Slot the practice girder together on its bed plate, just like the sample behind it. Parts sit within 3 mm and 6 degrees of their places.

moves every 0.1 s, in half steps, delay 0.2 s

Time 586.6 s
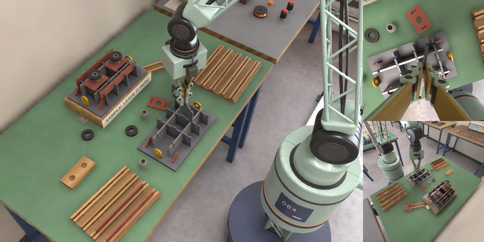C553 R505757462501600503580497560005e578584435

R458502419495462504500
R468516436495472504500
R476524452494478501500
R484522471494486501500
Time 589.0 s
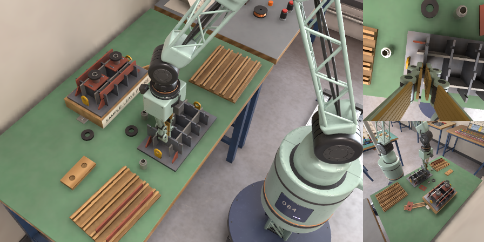C553 R493773440499600500555500583005e559591430

R500516500
R500514500
R500510500
R500506500
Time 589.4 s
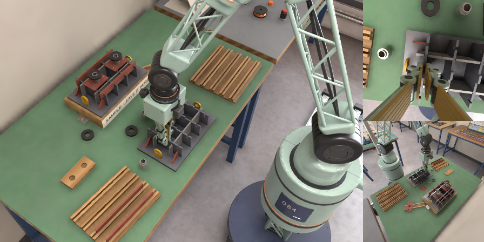C553 R493778440499600500555500583005e556593431

R500502500
hold
hold
R500498500
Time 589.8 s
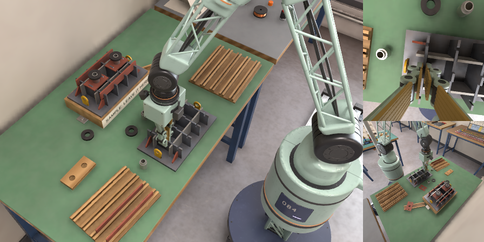C553 R493779440499600500555500583005e555593431

hold
hold
hold
R500500500500500500513
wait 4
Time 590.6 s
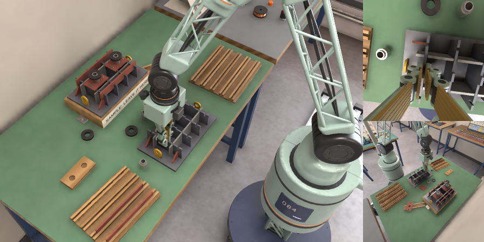C553 R493779440499600500555500583019e555593431

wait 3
R500492500
R500478500
R500454500
R498434499501498498500
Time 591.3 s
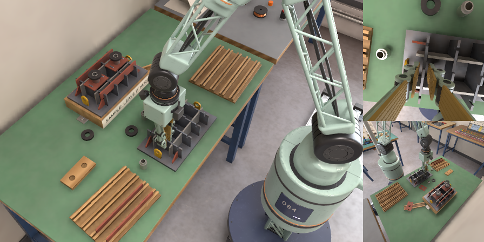C553 R493778440499600500555500583019e557593430

R495422486501492498500
R489426472500482500500
R483448450500468500500
R474472431500456497500
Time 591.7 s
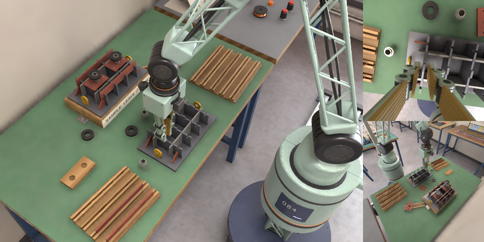C553 R493764438499600501552500586019e569587427

R467504413500446497500
R463524405498442499500
R462536400497438500500
R462536400496438499500
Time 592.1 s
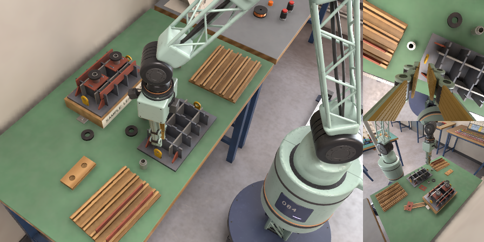C553 R487759423500600502521498598019e566588420

R465534399496438499500
R462536400494438501500
R464536398496438502500
R464534401496438502500
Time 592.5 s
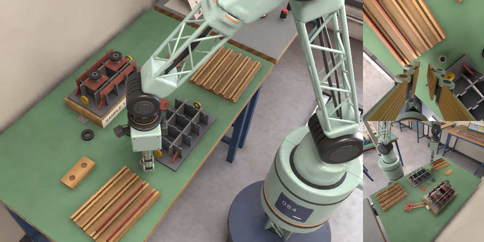C553 R479766403501600502477498597019e554594409

R468532409494444501500
R470528420494450501500
R476524435494458501500
R482518447496468502500
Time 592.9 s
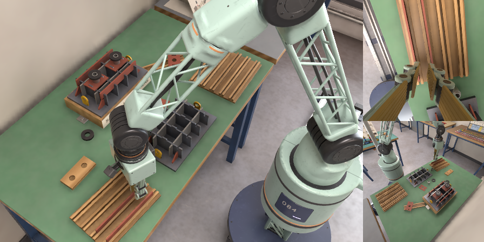C553 R472773383501600502439499579019e545600399

R489514464496478502500
R492510477496486502500
R496504492
hold
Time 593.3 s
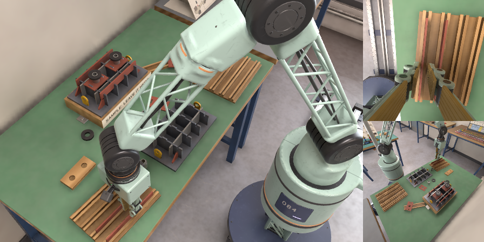C553 R468777373500600501423499563019e542603394

hold
R500508500498500499495
R498516499
R498524499
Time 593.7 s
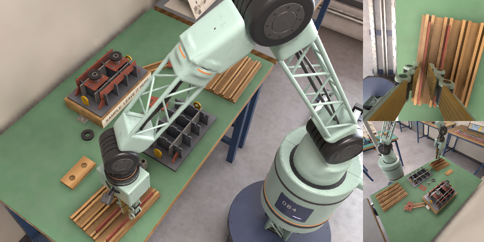C553 R468777373500600500422500563019e542603394

R500526500
R500522500
R500514500
R500506500
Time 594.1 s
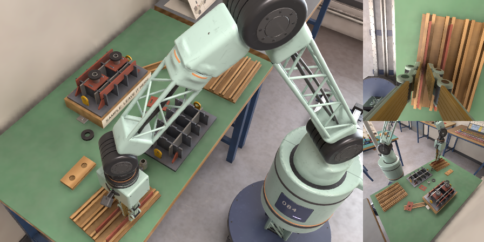C553 R468782373501600500422501563014e538605394

hold
hold
hold
hold
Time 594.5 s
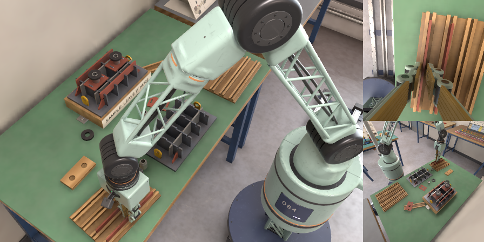C553 R468783373501600500422501563014e538606393

hold
hold
R500500500500500500486
hold
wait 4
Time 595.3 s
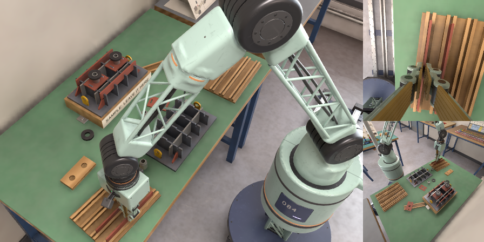C553 R468783373501600500422501563004e538606393

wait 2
R500488500
R502476501
R502452504
R507434510
R520432530
